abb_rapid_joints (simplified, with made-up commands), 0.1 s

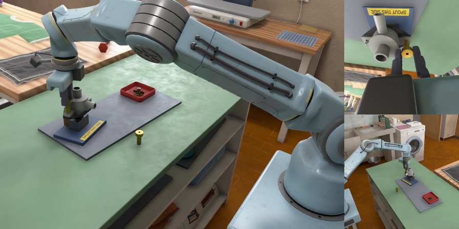R joints -32 65 -51 63 22 85 114, 708 124 138, 0 0 -100, -45 89 0, 22. Torso joints 479. Base. Camera 72 658 586, 43 -74 -52, -84 -54 9
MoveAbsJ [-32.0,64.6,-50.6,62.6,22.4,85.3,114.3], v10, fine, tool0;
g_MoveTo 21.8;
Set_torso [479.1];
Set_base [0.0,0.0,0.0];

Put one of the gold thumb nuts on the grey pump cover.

MoveAbsJ [-34.5,66.6,-57.1,63.9,27.1,88.3,136.7], v300, fine, tool0;
g_MoveTo 15.9;
Set_base [0.0,-0.2,0.0];
